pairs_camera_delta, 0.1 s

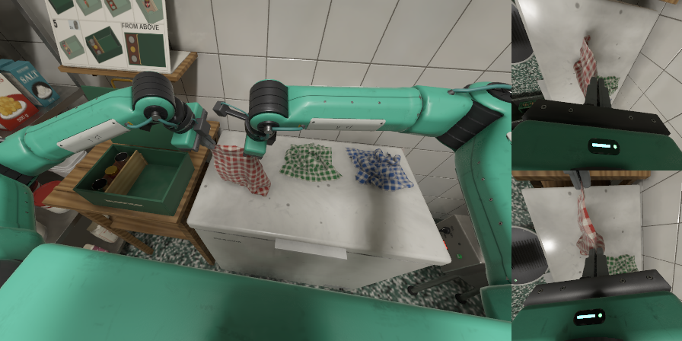R -16 -65 545, -19 24 95, 13 -95 27, 2. L -132 -77 553, 30 30 91, 15 -95 27, 2. Base. Head 9 52. Camera 654, 0 -62 -79

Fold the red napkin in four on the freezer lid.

R: position x=+0 y=+17 z=-1 rotation rx=-0.8 ry=+0.0 rz=+0.0 grip=+2 | L: position x=-1 y=+17 z=-2 rotation rx=-0.8 ry=-0.2 rz=+0.2 grip=+2 | base forward=+0 left=+0 turn_left=+0.0
